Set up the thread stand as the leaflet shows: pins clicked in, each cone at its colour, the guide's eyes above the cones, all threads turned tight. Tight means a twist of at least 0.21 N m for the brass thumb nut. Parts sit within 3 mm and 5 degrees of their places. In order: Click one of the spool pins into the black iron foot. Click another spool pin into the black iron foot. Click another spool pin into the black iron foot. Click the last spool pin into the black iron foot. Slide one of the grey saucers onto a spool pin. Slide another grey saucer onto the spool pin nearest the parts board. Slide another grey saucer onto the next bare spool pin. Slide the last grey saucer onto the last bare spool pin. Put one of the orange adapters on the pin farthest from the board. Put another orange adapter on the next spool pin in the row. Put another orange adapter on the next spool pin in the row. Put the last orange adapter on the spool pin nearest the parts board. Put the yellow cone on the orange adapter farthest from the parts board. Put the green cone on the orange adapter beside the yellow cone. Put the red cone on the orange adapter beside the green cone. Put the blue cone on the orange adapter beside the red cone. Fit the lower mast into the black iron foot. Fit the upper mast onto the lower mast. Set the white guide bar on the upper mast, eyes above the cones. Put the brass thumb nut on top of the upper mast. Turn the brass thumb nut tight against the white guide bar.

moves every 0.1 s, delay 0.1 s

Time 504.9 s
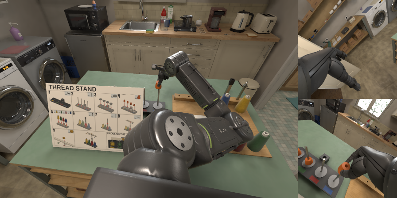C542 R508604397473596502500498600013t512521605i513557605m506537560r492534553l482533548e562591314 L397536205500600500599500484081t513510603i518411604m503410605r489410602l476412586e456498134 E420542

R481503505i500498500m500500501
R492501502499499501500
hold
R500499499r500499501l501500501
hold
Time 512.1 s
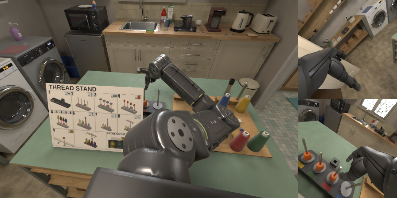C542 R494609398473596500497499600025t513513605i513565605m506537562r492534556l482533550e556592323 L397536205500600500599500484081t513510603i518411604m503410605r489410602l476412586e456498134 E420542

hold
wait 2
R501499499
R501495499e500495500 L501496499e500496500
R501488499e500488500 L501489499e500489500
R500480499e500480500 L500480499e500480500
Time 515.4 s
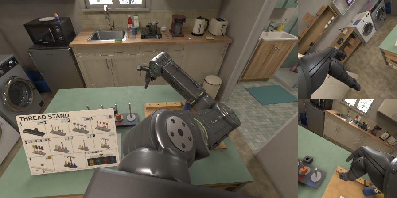C542 R494607398472596500497499600025t513513605i513565605m506537562r492534556l482533550e555590324 L396536205500600500599500485081t513510603i518411604m503410605r489410602l476412586e454498134 E420542

hold
R497500500
hold
hold
hold
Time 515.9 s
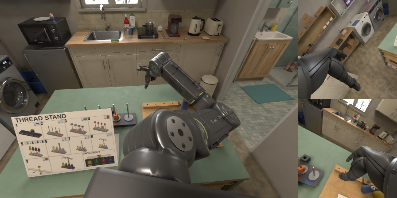C542 R494607398474596500497500600025t513513605i513565605m506537562r492534556l482533550e557590323 L397537205500600500599500484081t513510603i518411604m503410605r489410602l476412586e457498134 E420542

hold
L500500498
hold
hold
hold
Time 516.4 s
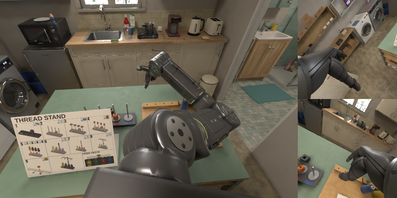C542 R494607398473596500497500600025t513513605i513565605m506537562r492534556l482533550e557590324 L397536205500600500599500484081t513510603i518411604m503410605r489410602l476412586e456498134 E420542

hold
R502503495500498501500t500502499i500499500l500499500
R503509491500496501500t500507499i500494500m500500499r499500499l500500499
R504519484499492502500t500501500i500499501m499500500r499500500l500499500
R506529477499488503500
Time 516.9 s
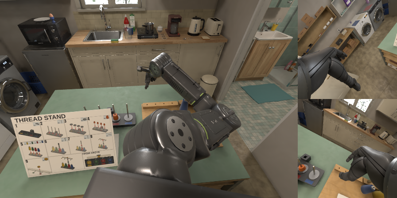C542 R494608397473596499495500600021t513515604i513563605m506537562r492533555l482533550e557591322 L397536205500600500599500484081t513510603i518411604m503410605r489410602l476412586e456498134 E420542

R508538471498485504500i500502500
R510544466498482505500e508521459
R510547463497481505500e502525457
R509549462497480505500
R509550463498480505500
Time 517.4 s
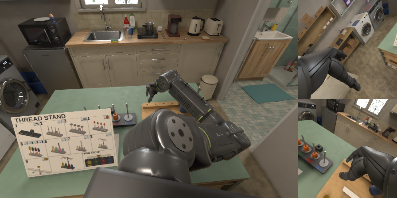C542 R497624386469595490474501597022t513515605i513564605m505536562r491533555l482532550e561598308 L397536205500600500599500484081t513510603i518411604m503410605r489410602l476412586e456498134 E420542

R509550463498480505500
R510550463498480505500
R510549463497480505500
R510549463497480505500
R509548464497481505500
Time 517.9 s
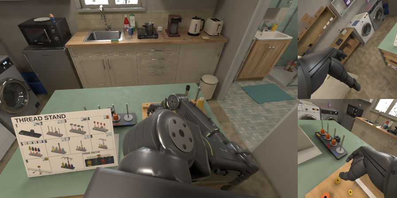C542 R501646370467592478447502585022t513515605i513564605m505536562r491533555l482532550e562603294 L397536205500600500599500484081t513510603i518411604m503410605r489410602l476412586e456498134 E420542

R508545467498482505500e496507489
R507540471498484504500
R505530478499488503500
R504520485499492502500
R502510491
